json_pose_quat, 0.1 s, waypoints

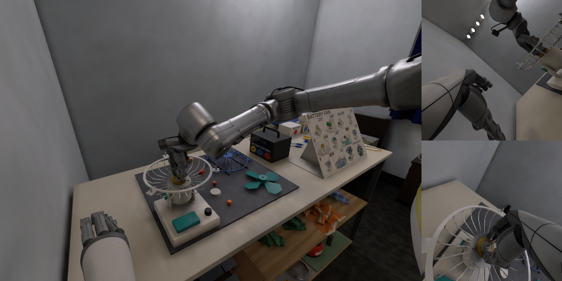R 638 -21 159, -1 1 -100, 94 -35 -1, 29, tips 15 28 133, 25 72 135, 7 73 135, -11 43 71. L 542 255 158, 81 -2 -59, -56 29 -78, 104, tips 9 10 133, 25 -112 135, 7 -113 135, -11 -113 131. Base. Camera 210 315 507, 60 -69 -39, -76 -65 -1
{"right": {"position": [0.638, -0.021, 0.159], "rotation": [0.007, -0.822, -0.570, -0.001], "gripper": 0.029, "thumb": [0.015, 0.028, 0.133], "index": [0.025, 0.072, 0.135], "middle": [0.007, 0.073, 0.135], "ring": [-0.011, 0.043, 0.071]}, "left": {"position": [0.542, 0.255, 0.158], "rotation": [0.357, -0.528, 0.718, -0.280], "gripper": 0.104, "thumb": [0.009, 0.010, 0.133], "index": [0.025, -0.112, 0.135], "middle": [0.007, -0.113, 0.135], "ring": [-0.011, -0.113, 0.131]}, "base": [0.000, 0.000, 0.000]}

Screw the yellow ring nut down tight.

{"right": {"position": [0.635, -0.019, 0.141], "rotation": [0.000, -0.903, -0.430, 0.001], "gripper": 0.034, "thumb": [0.014, 0.024, 0.135], "middle": [0.007, 0.074, 0.135]}, "left": {"position": [0.543, 0.257, 0.157], "rotation": [0.356, -0.528, 0.718, -0.280]}, "base": [0.000, 0.000, 0.001]}
